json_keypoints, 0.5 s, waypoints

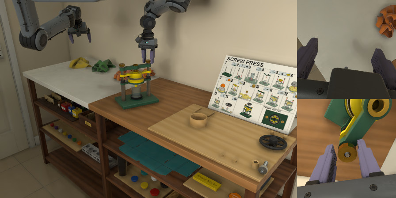R 534 -112 234, 1 0 -100, 15 99 0, 37. L 607 324 320, 54 16 -83, 31 -95 2, 94. Base. Camera -896 -480 648, 89 23 -40, 24 -97 -2
{"right": {"points": [532.7, -112.6, 354.2, 529.1, -140.9, 234.2, 538.0, -84.1, 234.3]}, "left": {"points": [542.7, 305.2, 419.0, 625.3, 269.8, 321.1, 589.6, 378.1, 318.3]}, "base": [0.0, 0.0, 0.000]}

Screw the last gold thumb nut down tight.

{"right": {"points": [534.1, -112.4, 355.0, 552.7, -133.1, 234.9, 516.2, -90.3, 235.0]}, "left": {"points": [543.1, 305.2, 419.2, 625.6, 269.8, 321.3, 590.0, 378.0, 318.5]}, "base": [0.1, 0.1, 0.000]}
